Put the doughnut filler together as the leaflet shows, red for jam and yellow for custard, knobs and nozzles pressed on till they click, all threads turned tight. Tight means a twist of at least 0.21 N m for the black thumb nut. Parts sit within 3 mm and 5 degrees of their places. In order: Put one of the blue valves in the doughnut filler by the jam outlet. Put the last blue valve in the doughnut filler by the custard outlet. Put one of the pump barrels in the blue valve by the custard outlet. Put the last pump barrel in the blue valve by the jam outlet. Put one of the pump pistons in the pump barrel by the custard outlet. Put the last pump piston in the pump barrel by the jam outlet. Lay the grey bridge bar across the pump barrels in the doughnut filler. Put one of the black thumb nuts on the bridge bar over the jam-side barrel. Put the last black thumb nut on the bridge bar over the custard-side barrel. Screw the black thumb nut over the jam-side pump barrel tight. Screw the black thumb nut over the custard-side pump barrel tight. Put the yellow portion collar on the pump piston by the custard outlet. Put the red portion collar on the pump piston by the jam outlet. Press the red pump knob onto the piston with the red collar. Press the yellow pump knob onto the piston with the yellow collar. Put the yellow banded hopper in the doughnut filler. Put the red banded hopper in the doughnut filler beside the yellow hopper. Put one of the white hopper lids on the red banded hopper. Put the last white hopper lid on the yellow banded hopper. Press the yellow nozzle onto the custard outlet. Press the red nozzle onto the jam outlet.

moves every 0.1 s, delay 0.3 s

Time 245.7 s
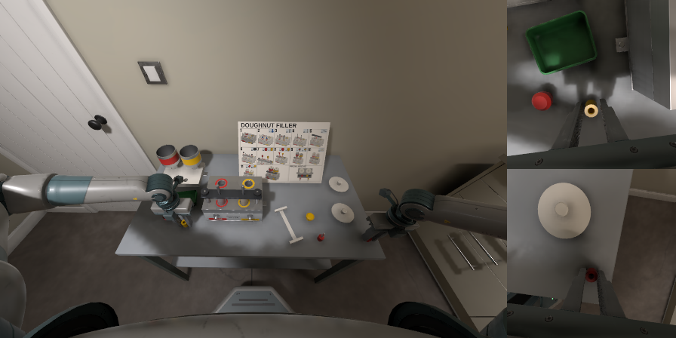C549 R619675311500600500600500500023e670564258 L432675323500600500600500500043e359577292 E500549

L500468498
L500480499
L499490499500500500503
hold
hold
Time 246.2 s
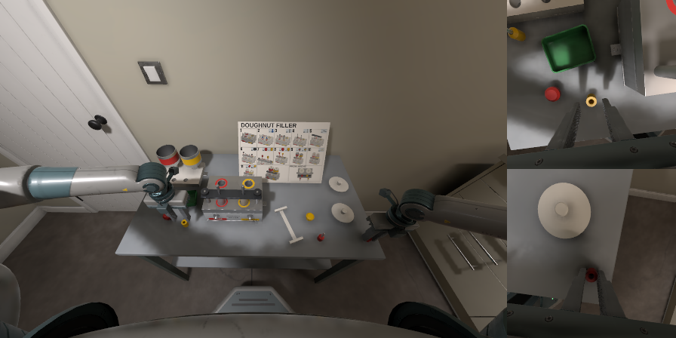C549 R619675311500600500600500500023e670564258 L432663323500600500600500500044e357571291 E500549

hold
L500500499
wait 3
L500505499
L500512499
L500522499
L499530499
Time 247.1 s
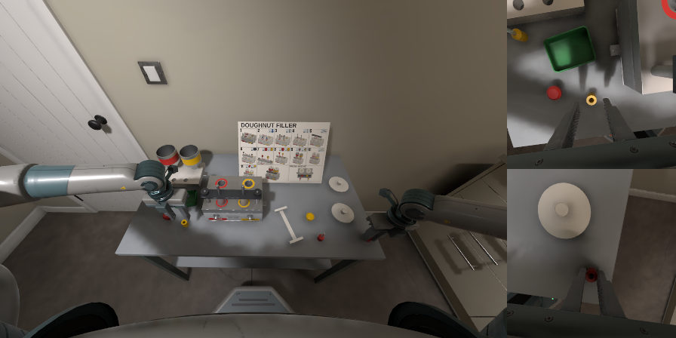C549 R619675311500600500600500500023e670564258 L432661323500600500600500500047e357570291 E500549

L499533498
L499530499
L500522499
L500514499
L500508499
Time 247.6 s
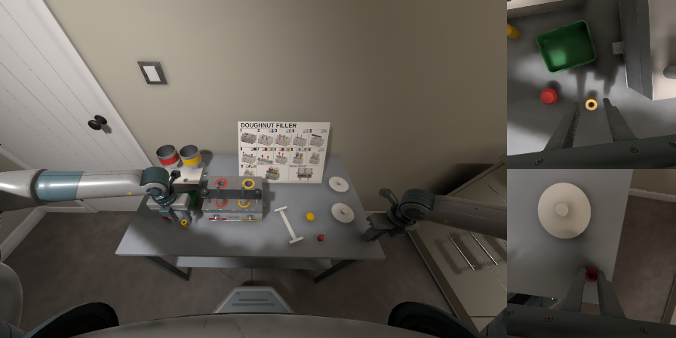C549 R619675311500600500600500500023e670564258 L432670323500600500600500500047e358575291 E500549

hold
hold
hold
L499499499500500500460
L499499499500500500460
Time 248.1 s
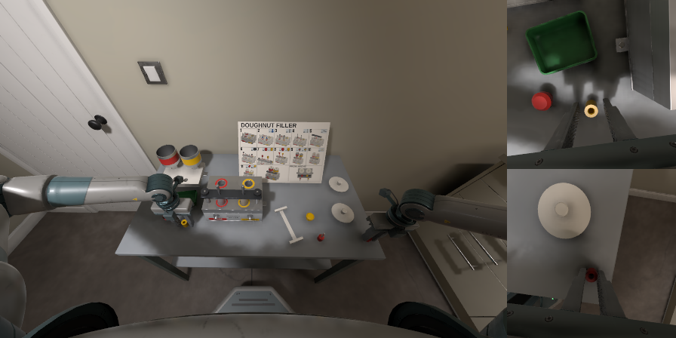C549 R619675311500600500600500500023e670564258 L432676323500600500600500500047e359578292 E500549

L499499499500500500474
hold
hold
hold
L500494499
L500490499e498493501
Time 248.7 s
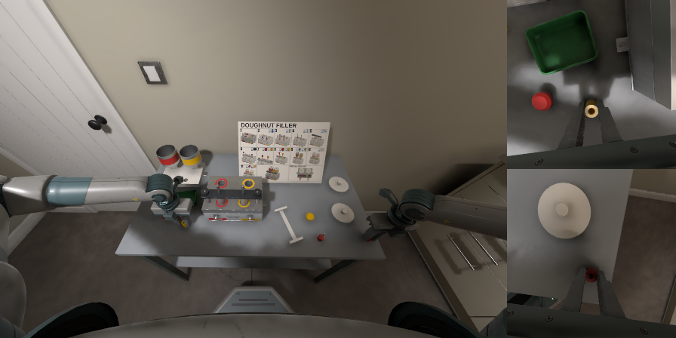C549 R619675311500600500600500500023e670564258 L432676323500600500600500500023e359578291 E500549

L500486499e497490501
L500485499
L500488499
hold
hold
hold
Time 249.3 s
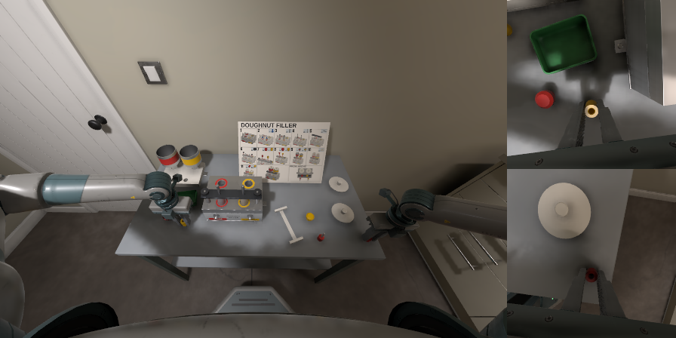C549 R619675311500600500600500500023e670564258 L432673323500600500600500500023e358576292 E500549

hold
L500504500
L499508500
L499511499
L499512499
L500510499
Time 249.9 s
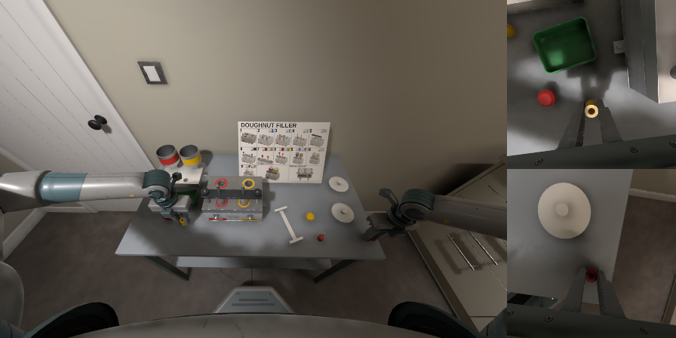C549 R619675311500600500600500500023e670564258 L432672323500600500600500500023e358575292 E500549

L500508499
hold
L499502499
hold
hold
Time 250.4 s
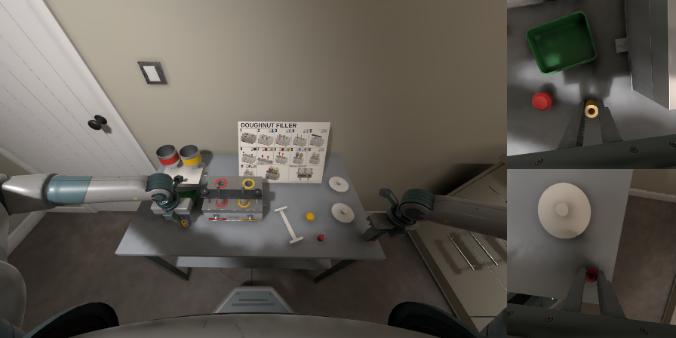C549 R619675311500600500600500500023e670564257 L432676323500600500600500500023e359577292 E500549

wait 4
L499500500
hold
hold
hold
L499500499500499499511
hold
hold
L500500499500500500500
L500496499
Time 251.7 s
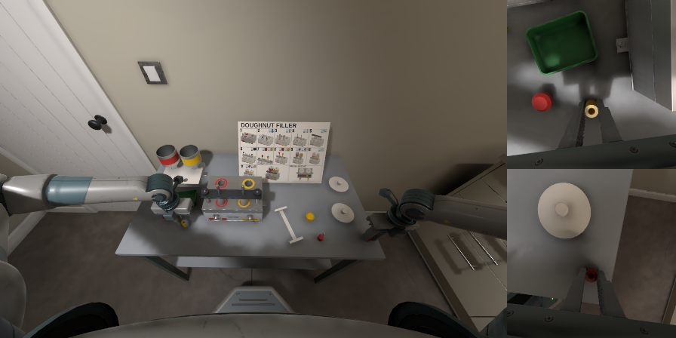C549 R619675311500600500600500500023e670564258 L432676323500600500600500500031e359578292 E500549

L500490499
L500478500501500500510
L500465499
L500460499
L499464499
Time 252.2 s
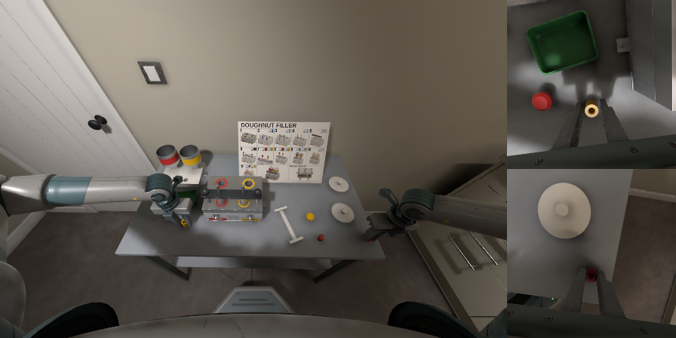C549 R619675311500600500600500500023e670564258 L432676323500600500600500501034e359577291 E500549

L499475499
L499486499
L500494499500500500503
hold
L500499499
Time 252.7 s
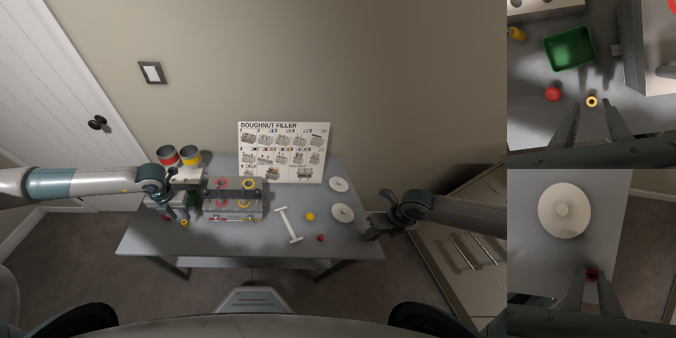C549 R619675311500600500600500500023e670564258 L431663323500600501600500501044e356571290 E500549

hold
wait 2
L499505499
L499512499
L499522499499501500500e506509505
L500530499e507512506
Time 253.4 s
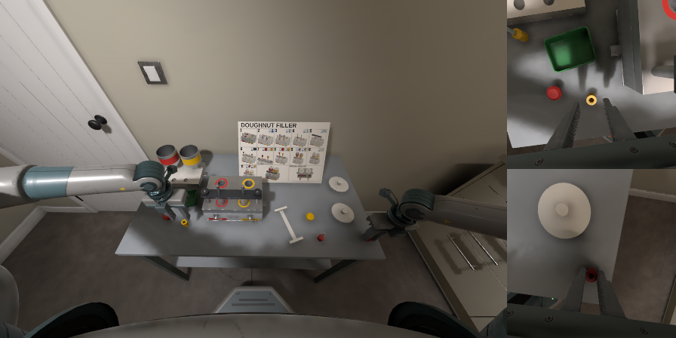C549 R619675311500600500600500500023e670564258 L432661323500600501600500501047e356571290 E500549

L500532499
L499530499
L500522499
L499514499
L500507499
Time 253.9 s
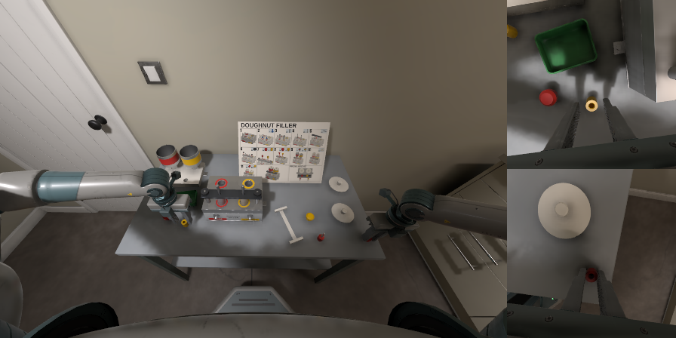C549 R619675311500600500600500500023e670564257 L432671323500600499600500500047e358574291 E500549

hold
hold
hold
L499500499500500500460
L499500499500500500460
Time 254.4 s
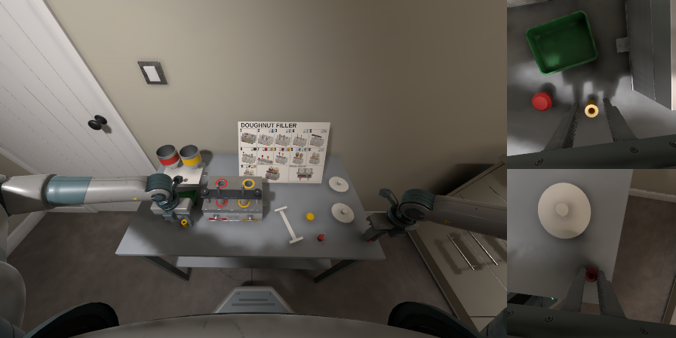C549 R619675311500600500600500500023e670564258 L432676323500600500600500500047e359577292 E500549

L499499499500500500460
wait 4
L500495499
L500490499
L500486499
L500485499
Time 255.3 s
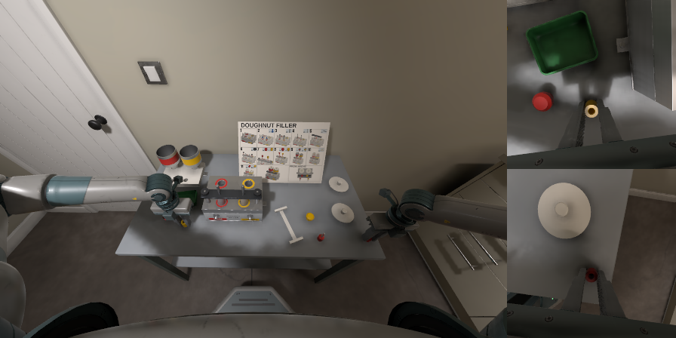C549 R619675311500600500600500500023e670564258 L431676323500600500600500500023e359577292 E500549

L500488498
hold
hold
hold
hold
